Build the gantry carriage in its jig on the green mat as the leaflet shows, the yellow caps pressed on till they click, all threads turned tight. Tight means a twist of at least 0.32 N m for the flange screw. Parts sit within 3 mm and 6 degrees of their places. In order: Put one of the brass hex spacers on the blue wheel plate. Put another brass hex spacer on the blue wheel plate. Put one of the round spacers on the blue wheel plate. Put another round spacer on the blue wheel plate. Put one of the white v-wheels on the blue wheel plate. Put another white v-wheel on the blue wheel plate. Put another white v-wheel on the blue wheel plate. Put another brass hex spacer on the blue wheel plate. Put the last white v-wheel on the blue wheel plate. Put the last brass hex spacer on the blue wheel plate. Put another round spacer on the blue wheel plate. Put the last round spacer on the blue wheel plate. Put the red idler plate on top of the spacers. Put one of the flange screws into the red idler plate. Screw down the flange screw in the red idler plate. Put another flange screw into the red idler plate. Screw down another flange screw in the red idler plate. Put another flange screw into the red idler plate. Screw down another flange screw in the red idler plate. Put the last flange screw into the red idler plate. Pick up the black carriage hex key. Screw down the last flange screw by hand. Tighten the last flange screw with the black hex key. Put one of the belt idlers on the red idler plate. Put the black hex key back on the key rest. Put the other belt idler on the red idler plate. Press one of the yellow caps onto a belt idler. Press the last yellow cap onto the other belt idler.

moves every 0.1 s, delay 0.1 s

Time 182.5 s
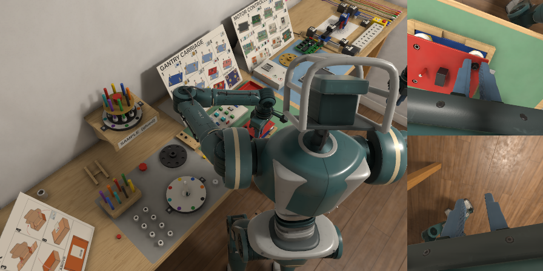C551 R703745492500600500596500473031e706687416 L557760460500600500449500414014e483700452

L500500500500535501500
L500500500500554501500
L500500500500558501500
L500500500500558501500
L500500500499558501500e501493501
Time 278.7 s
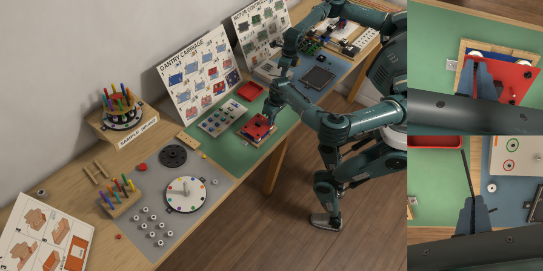C551 R591745532500600500549500587003e644686586 L573761477500600500424500435007e602690409

L500500500500558500500
Re500501500 L500500500499558499500e500499500
L500500500499557500500
L500500500499558500500
Re500501500 L500500500499558500500e500499500
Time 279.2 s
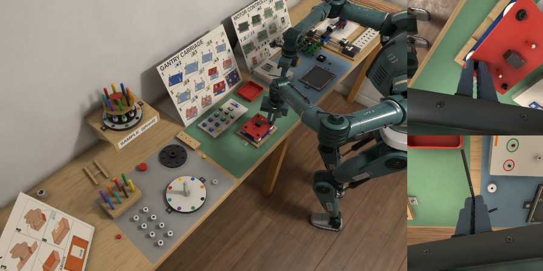C551 R591745532500600500549500587003e644686586 L573761477500600500413500549007e602691409

L500500500499558500500
L500500500499558499500
L500500500499558499500e500499501
L500500500499558500500
L500500500499557500500
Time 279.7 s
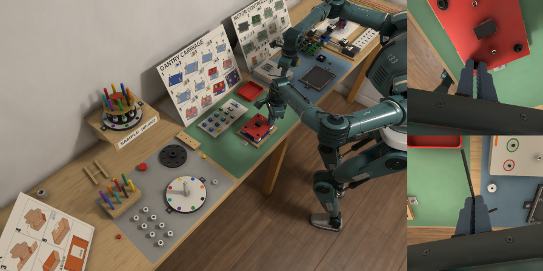C551 R591745532500600500549500587003e644687586 L573761477500600500494500600007e602690409

L500500500499557499500e500499501
L500500500499558499500
L500500500500550500510
L500500500500509500507
L500500500500465500500e500498501
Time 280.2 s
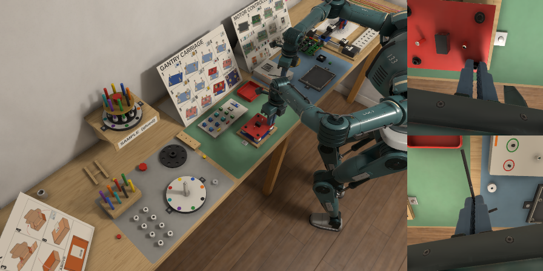C551 R591745532500600500549500587003e644687586 L573761477500600500574500567014e602691409

L500500500501446501500
L500500500501443501500
L500500499501442500500e501498499
L500500500501442500500
L500500500500442500500
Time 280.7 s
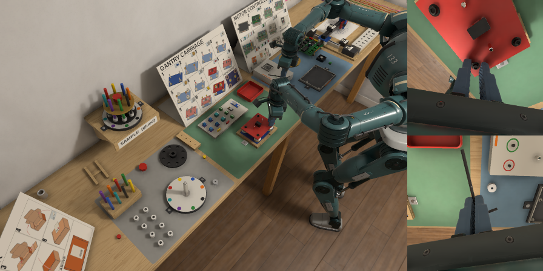C551 R591745532500600500549500587003e644687586 L573761476500600500487500599014e602690409

L500500500500442500500e500500500
L500500500501442501500
L500500500501442501500e500497501
L500501500501442500500
L500500501501442500500
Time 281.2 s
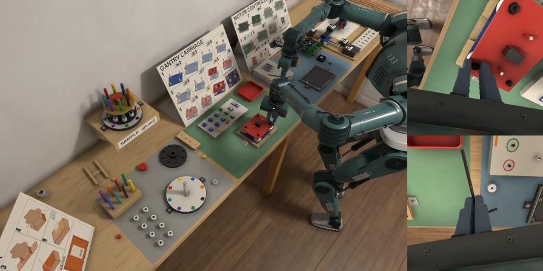C551 R591745532500600500549500587003e644687586 L573761476500600500405500532014e602690409

L500500500501443500500
L500500499500443500500e500499500
L500500499500442500500
L500500501501442501500e500498501
L500500500501442501500
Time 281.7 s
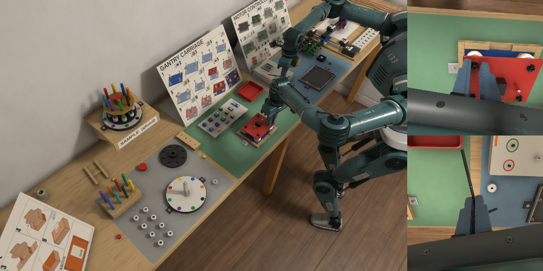C551 R591745532500600500549500587003e644687586 L573761477500600500437500422014e602690409

L500499500501442500500
L500500500501442500500e500500500
L500501500501442500500
L500500500501442500500e500499501
L500500500501442500500
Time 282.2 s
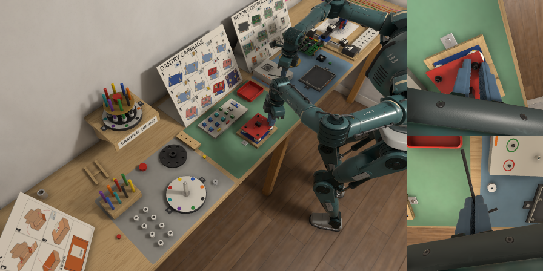C551 R591745532500600500549500587003e644686586 L573761477500600500541500409014e602690409

L500499500500442501500
L500500499500442501500e500499501
L500500500501443500500
L500500501501451500486e501499499
L500500500500491500500
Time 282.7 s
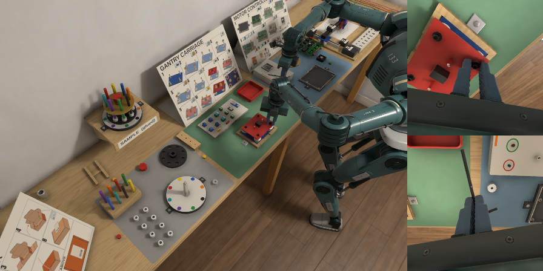C551 R591745532500600500549500587003e644686586 L573761477500600500599500483014e602690409

L500500500500535500500
Re500500500 L500500500500554500500e500498500
L500500500499558500500
L500500500499558500500
L500500500499558499500
